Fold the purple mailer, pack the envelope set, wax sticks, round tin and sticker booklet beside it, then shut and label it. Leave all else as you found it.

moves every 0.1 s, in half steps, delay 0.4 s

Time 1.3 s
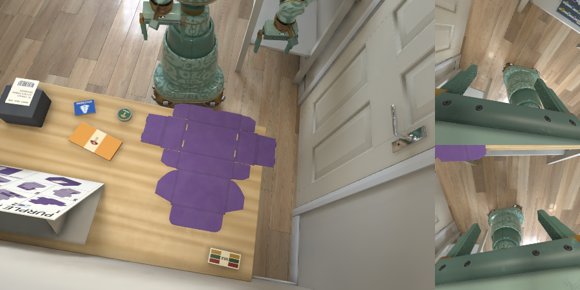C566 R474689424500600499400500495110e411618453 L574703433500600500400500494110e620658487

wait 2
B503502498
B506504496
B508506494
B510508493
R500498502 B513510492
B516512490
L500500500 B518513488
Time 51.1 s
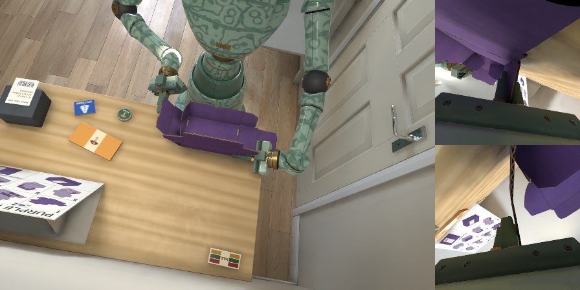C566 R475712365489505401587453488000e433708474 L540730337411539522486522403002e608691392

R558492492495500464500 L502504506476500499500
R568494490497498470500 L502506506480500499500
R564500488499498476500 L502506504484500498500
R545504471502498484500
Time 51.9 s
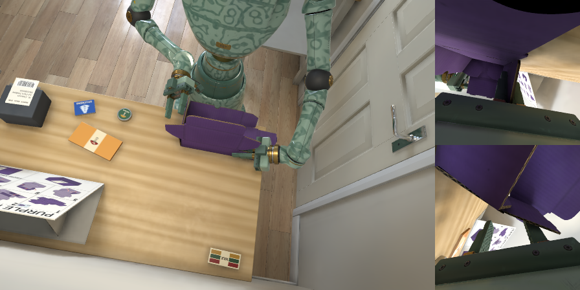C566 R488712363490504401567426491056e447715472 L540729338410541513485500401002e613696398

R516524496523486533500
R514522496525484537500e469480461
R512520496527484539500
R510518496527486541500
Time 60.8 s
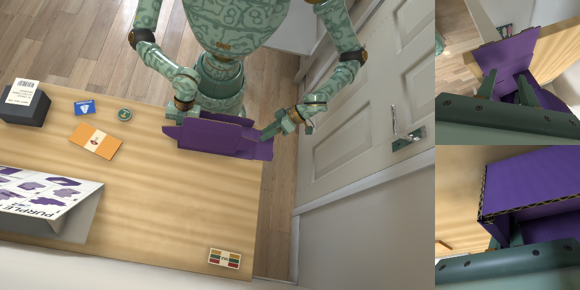C566 R492731351493587451599500487009e454703434 L567727356441576472463444426040e649691424

R500498502500500494500 L518488517425512452500e477534605
R498498502498500488500 L516490518429510456500e467534611
R496498502498500486500 L511494520437504464500
R496500500498500486500 L493496522450498483500
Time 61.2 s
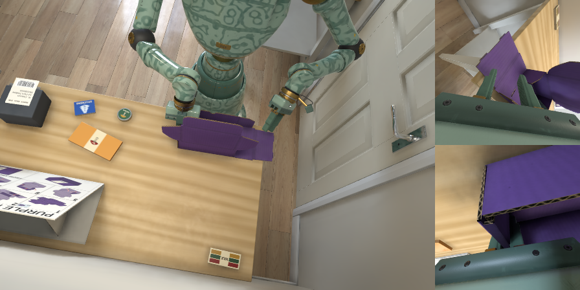C566 R492731351493587451599500487009e454704434 L572724360464565432430434474040e650694439

R498498500498500486500 L481496523458494499500
R498498500498500484500 L479496525462490503500
R496498500498500484500 L461498523472486517500e392536573
R496498500498500482500 L432498516487482540500
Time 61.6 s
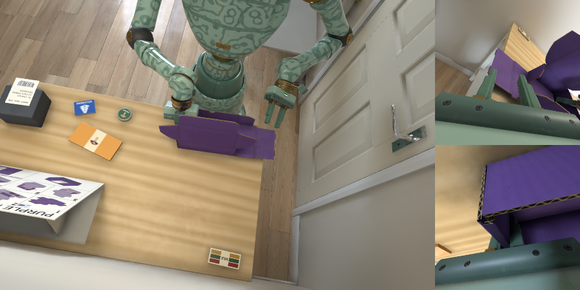C566 R492730351499587450599494487009e452704435 L575721364474532409411456510040e645701460

R496498502500500486500 L430496488495484544500
R498500502 L457496449499492524500
R502500500500500498500 L484500426
L492500424500500500500
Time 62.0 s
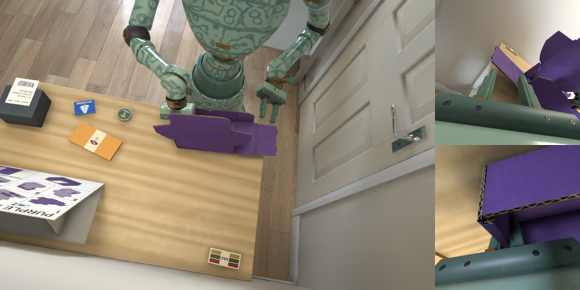C566 R491730351509585449598482488009e449704438 L569720369481505402412455515040e626708478

L486500432500502498500
L482500442502506496500
L473504461502512490500
L456508487501520480500
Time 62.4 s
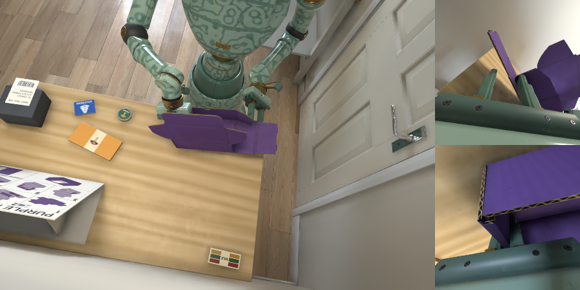C566 R491730351514585448596476487009e447704439 L559720360488500401422438510040e609716473

L454498503501520476500e529498463
L470476505497512478500e527498469
R500498500500500502500 L486466504498502494500e510500486
R502500500500500506500 L492464504505498520500
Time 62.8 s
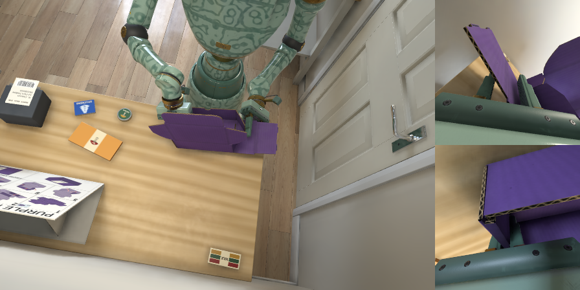C566 R491730351514585449596476488009e447704439 L555720348483501401420441513040e606719461

R502500500500502514500 L494472506507492542500
R502502500503502522500 L500486508508484556500
R502502500505502526500 L498498514505482550500e420500556
R502504500505502528500 L491508522503486532500e435496548
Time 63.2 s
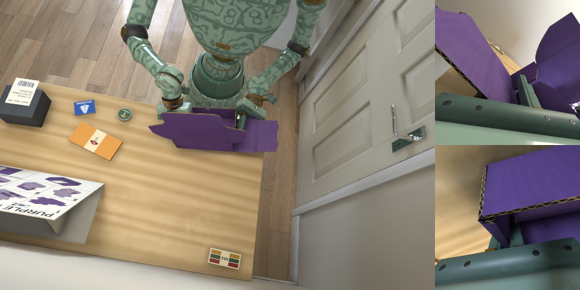C566 R491730351515584448596476488009e447704439 L548717348475503403415452521040e610719455

R502504500503502524500 L487510522500492516500e459494533
Le482496514
hold
R500500500500502504500
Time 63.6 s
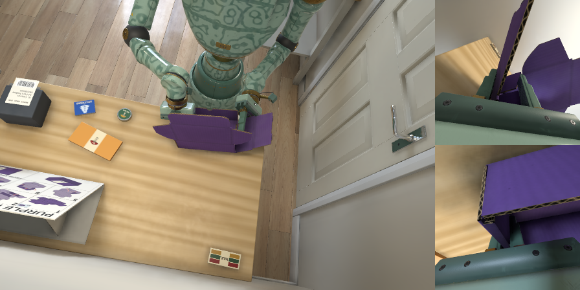C566 R492730351507586449598486489009e449704436 L548714350484501401435425510041e597719464

L500500502500500502500
hold
hold
R500500500500502506500 L523508541498500490515
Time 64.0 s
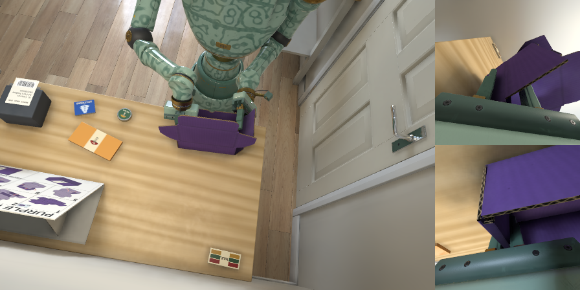C566 R492730351498587450599495489009e452703435 L546715352487500401440421508041e592719468

R500500500502502508500 L548518581497500478500e564480570
R502498500500502506500 L566524586495500466500e586472568
L576530564493500456500
L589536536495500446500
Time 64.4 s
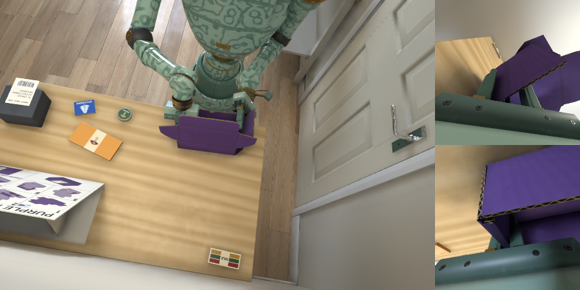C566 R492730351497587450599496488009e452703434 L546715352487500401440420508041e592719468

L598538511496502438500
R500498502 L604542491504504438500
L595540473511506446500
L556518440515506470500e549498449
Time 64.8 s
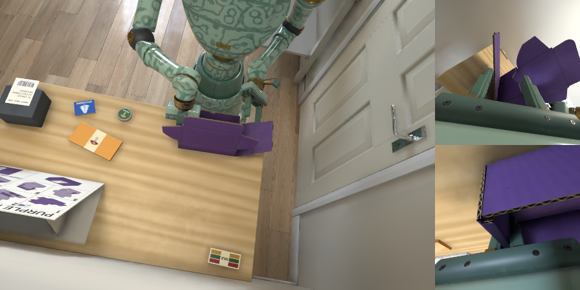C566 R492731351494587450599500488009e453703433 L559721368487500401423437510056e608713481

L510488414518504496500e547510403
L470454429525504519500e555502386
L443432462531508537500e549492397
L420434484537514549500e527494405
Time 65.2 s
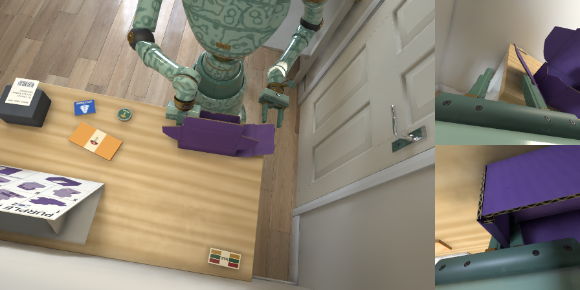C566 R492731351493587450599501488009e453703433 L580729367485509402404475512056e625707481

L404448491539518553500e506500410
L394466495537522551500e486506418
L390482499533522547500e472510429
L410502498525520529500e472508443
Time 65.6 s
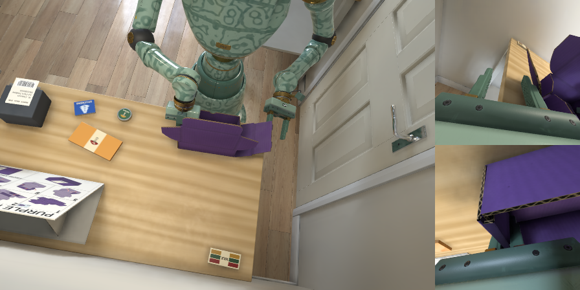C566 R492731351494587451599500488009e453703433 L576721353479523405408463512056e635708460

L438520498516516510500e481504457
L456530497512512498500e485500462
L462530495510510488500
L470524495509510474500
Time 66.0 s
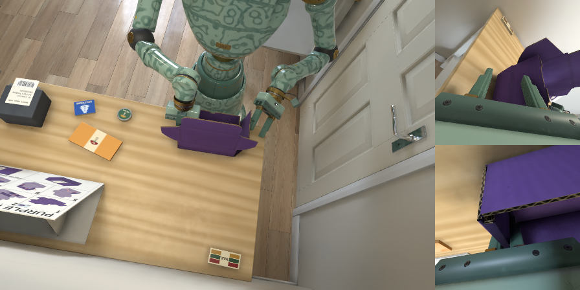C566 R492731351494587451599500487009e453703434 L554713351455535418429430509056e633709442

L480518497509510458500
L488514496507508450500
L490514496505506446500
L492514496505506446500
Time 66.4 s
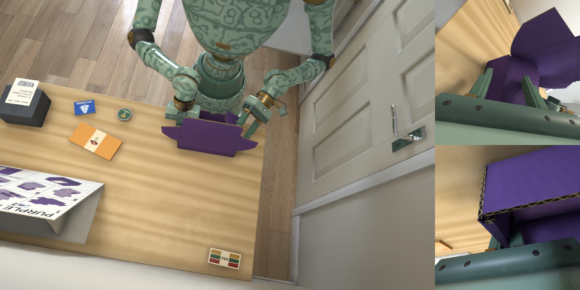C566 R492731351493586450599501487009e453703434 L543718350448542426430429509056e628710433

L492514496505504446500
L494518496507502446500e429500464
L496522494509500448500e429498468
L500518492507500464500e451500481
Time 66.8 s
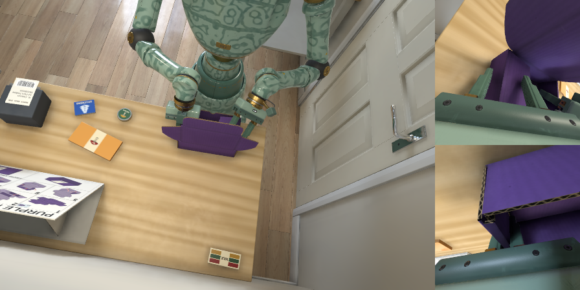C566 R492731351493586450599501488009e453703434 L540722349462562431411457511056e620710422

L504514494506500486500
L508514494506500498500
L508516494504500500500
L506518494504500498500
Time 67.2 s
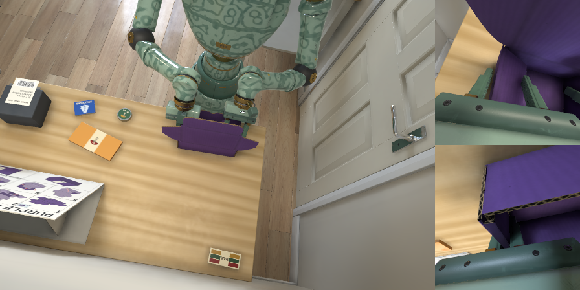C566 R492731351493586450599501488009e454703433 L538725348487575435401494512056e606710414

L506520496504500498500
L504514498
hold
hold
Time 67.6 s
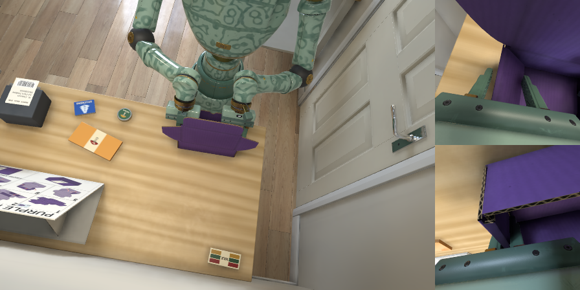C566 R492731351493587450599501487009e454703433 L539729347492578438401500513056e604709413

hold
hold
hold
hold
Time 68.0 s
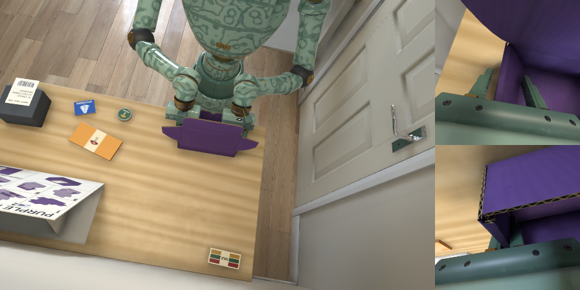C566 R492731351493587450599501488009e453703433 L540732346492580440401500513056e604709413

R500498502
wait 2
L514500498500498500460
L526498497500498500460
L522498497500500500460
L514500498500500498490
L504502500500500496495
L502500500500500498486
hold
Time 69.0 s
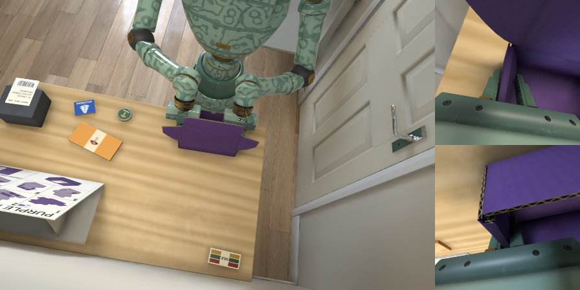C566 R493731351494587450599500488009e454703434 L541731346492580440401499512023e606709413

hold
hold
hold
L504500498498500490508
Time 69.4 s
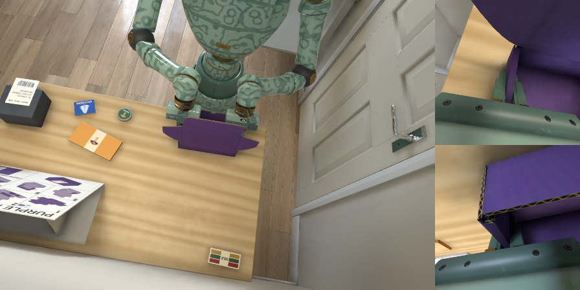C566 R492731351493587450599501488009e454703433 L543732346492580441401500512009e607709413

L506502498495500480500
L508506500495500474500
L510514500495498474508
L510522498497498480508e488498494
L508528498500496486508e498498496
L508530498500496492508e500500498
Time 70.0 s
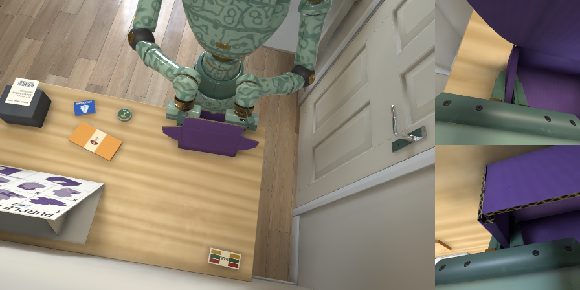C566 R492731351494586450599500488009e453703434 L543732346496580440401505513011e605709413

L506526498500498492508
hold
L506522498
hold
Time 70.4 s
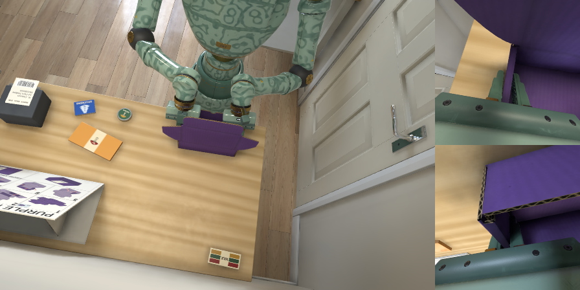C566 R492731351494586450599500488009e453703434 L543732346503579439402514513016e603709412

L506526498
L506532498
hold
hold
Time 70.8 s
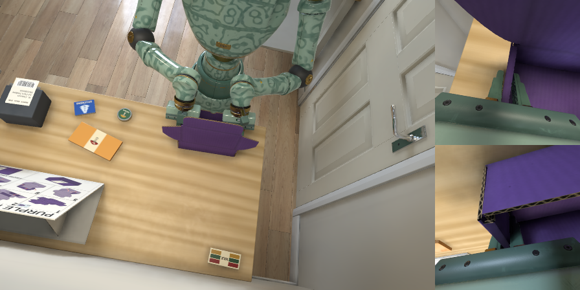C566 R492731351494586450599500488009e453703434 L544733346504580440402515514017e603709412

L506530496
hold
hold
R498496498502500500517 L506530496494496496513
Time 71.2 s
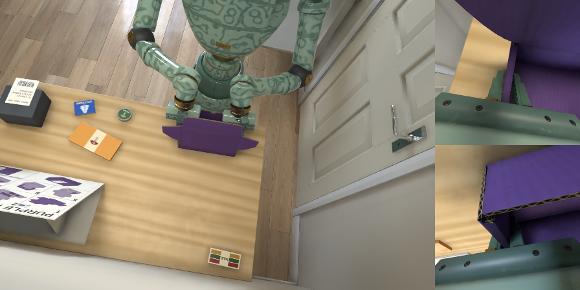C566 R492731351493586450599500488009e454703434 L544733346504580440402515514017e602709412

hold
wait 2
R502486502e506504504 L502510502
R502458510 L500476512492498502500
R504438518 L499444522490498506500
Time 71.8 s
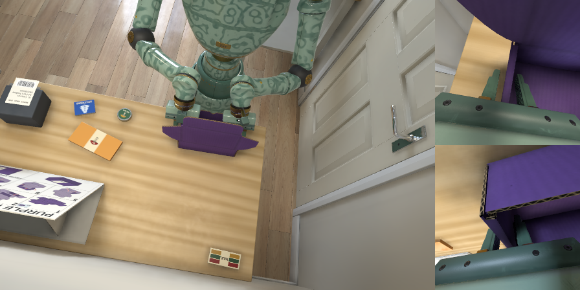C566 R492730352493587451599501487026e454703433 L544733346505581441402516513030e602709412

R505430522 L499420528492498506500
R503432522 L497416528496500506500e466510513
R500434518500500500500 L497420526498500506500e454508513
R502448514 L499438520e454506515
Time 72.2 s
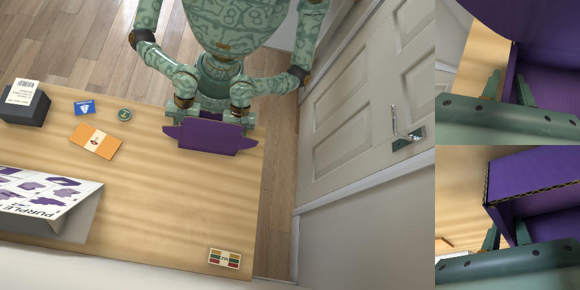C566 R492726352494587451599500488026e454704433 L544732347505581442402516513030e601710413

R502474508 L500468512e474502509
Le494500500
L500500498500500500500
hold
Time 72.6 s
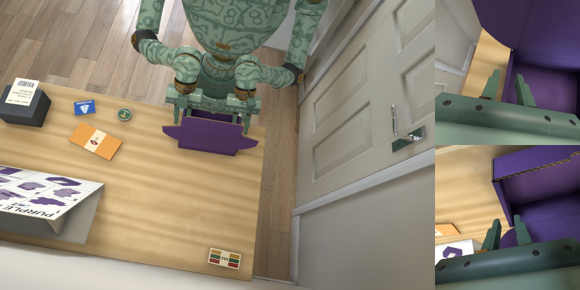C566 R493712357494587450599500488026e457703431 L544715353501580439401511512030e594712416

R500500502
L500500502
R500502502 L500500502
R500502502
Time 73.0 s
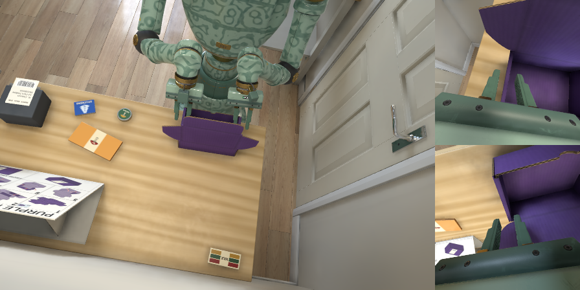C566 R493708358494587451599500488026e459703431 L544711354501579439401511512030e591713417

hold
hold
R490502508476510495500 L529488481480514509500e594490487
R480502513454522489500 L557476464459528519500
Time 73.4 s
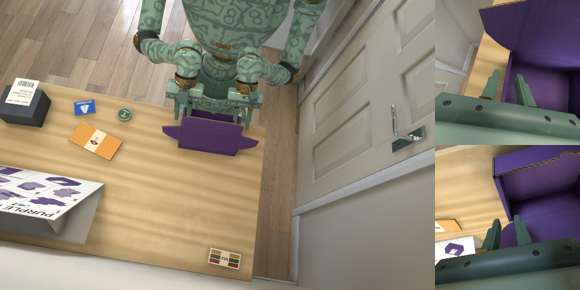C566 R493708358494587451599500488026e459703431 L544711354501579439401511512030e591712417

R478500517446524485500 L579474462457534521500
R478500517446522483500 L589480466462534517500
R472502515443520482500 L597486475472532515500
R468504515441520476500 L608494495484530514500e676358559
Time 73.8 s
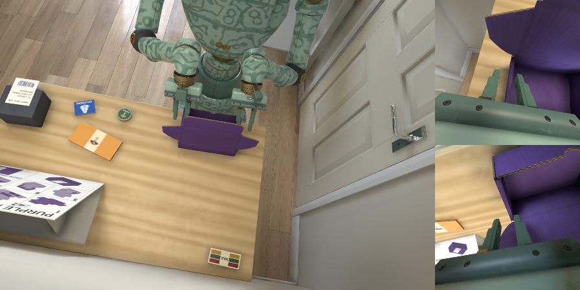C566 R491709359493581441598496482026e456704434 L548709351494573432402508518030e598712416

R468504517445516473500 L608496513496528510500
R472502517453512473500 L593498529506522506500
R472502513457510475500 L579498536512516506500
R474504511461508475500 L563498538514514504500e532296489
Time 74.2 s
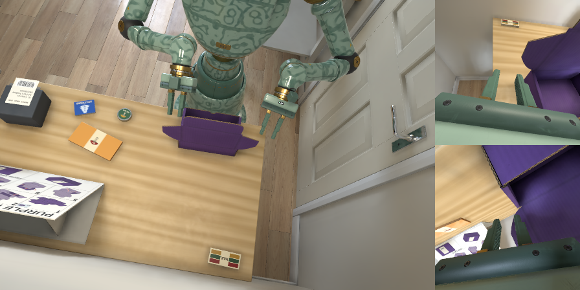C566 R486709362491551415592472474026e442708451 L568706345468553421408502539030e643695421

R476504511467504475500 L549500545516516502500e501310478
R474504511469502477500 L549502549518514502500e490364500
R472502513469502475500 L551502545518510500500e493414520
R466502515463502465500 L535500529e499458522
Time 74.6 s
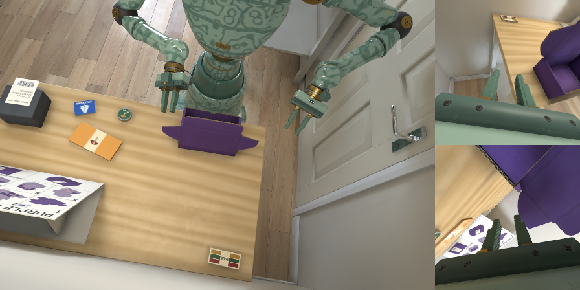C566 R481710365491522403582446480026e434708467 L587706352454554430415496552030e667657430

R459504519459498455500e503500542 Le500488508
R455506521461492447500e493494532 L502502500502500500500
R451504521464488443500e487488522
R451504521472486439500e480484517
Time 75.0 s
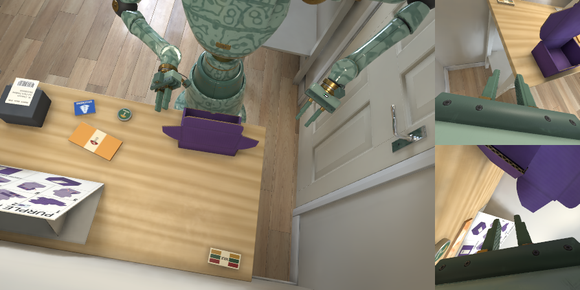C566 R475711368492500400568427495026e433708477 L597706361448562441420489559030e667626430

R451502523478482437500
R449500523488480434500
R451500523496480434500
R453498525504480436500
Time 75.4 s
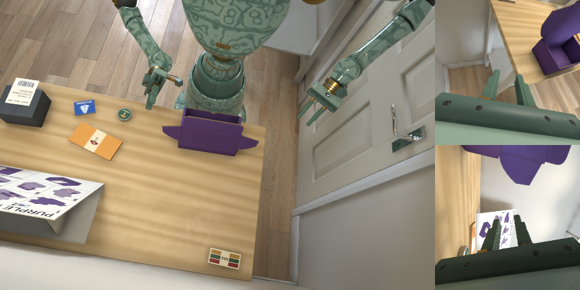C566 R465712372494477403534408520026e432707485 L598706362448563442420488559030e667624431

R457496525512480436500
R461494525518482435500
R463494525524486439500
R467492525530488441500
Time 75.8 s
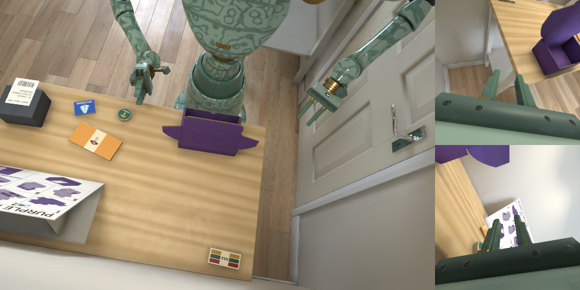C566 R454713377497473404483405527026e425701489 L598706362448563442420488559030e667624431

R471490525534490441500e444410512
R473490525536492445500e444398502
R475488523539496447500e448386489
R479486523543500449500
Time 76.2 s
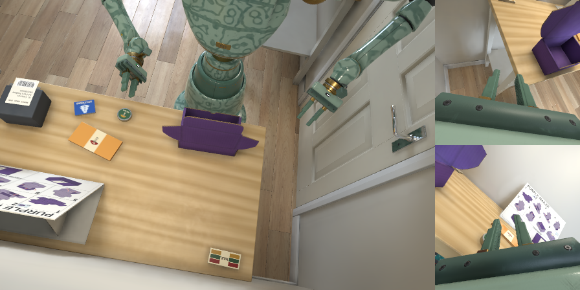C566 R446712383501491400439421507026e415689495 L598706361448563442420488559030e667625431

R483484524545500451500
R487484524549502455500
R489484522551504457500
R487482522551508459500
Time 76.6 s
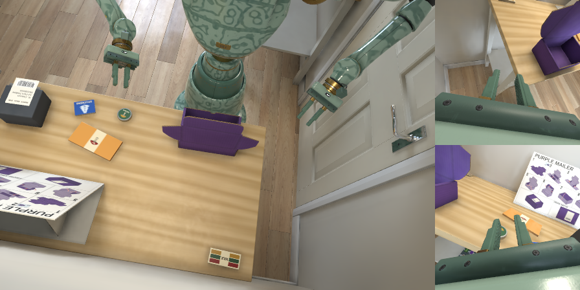C566 R440709388508519402412454484026e403667496 L598706362448563442420488559030e667624431

R487482524549510463500 L500498502
R490488516531506477500
hold
R498498500502500500500
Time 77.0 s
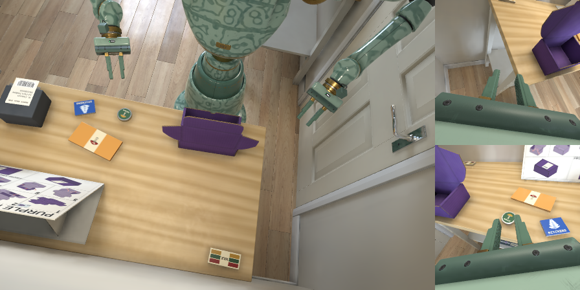C566 R437707393518550415403495476026e398631482 L598707361448563442420488558030e667624431

hold
hold
R500500500
hold
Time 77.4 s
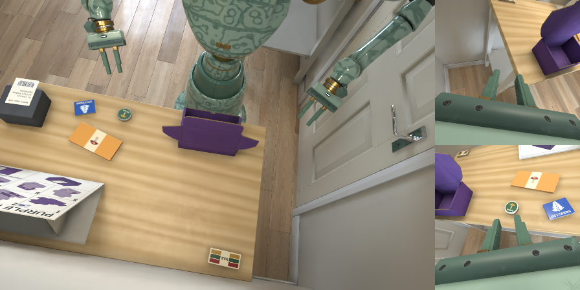C566 R436705396522563425403512481026e401617480 L598706362448563442420488558030e667624431

B501500499
B506501494
B512502488
B518503483
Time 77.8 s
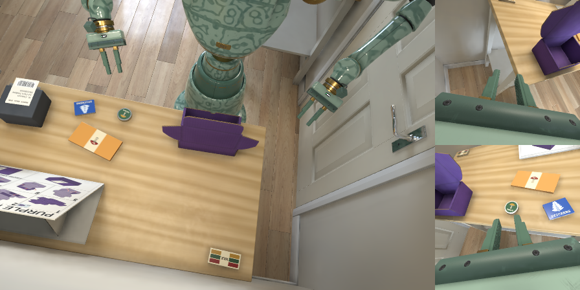C566 R436705396522563425403512481026e401616480 L598706362448563442420488558030e667624431

B523504479
B526505475
B528505472
B530505471
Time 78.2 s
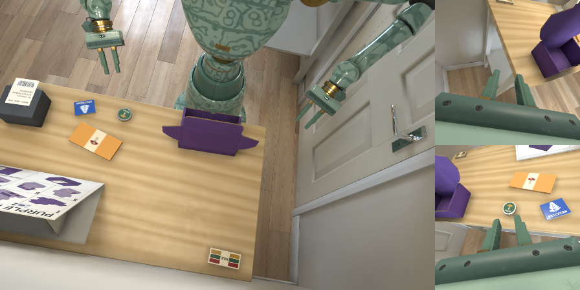C566 R434705396520563425402512484026e401617480 L595706357447562443421488560030e666624426

B530505471
B528505473
B524504476
B520503481
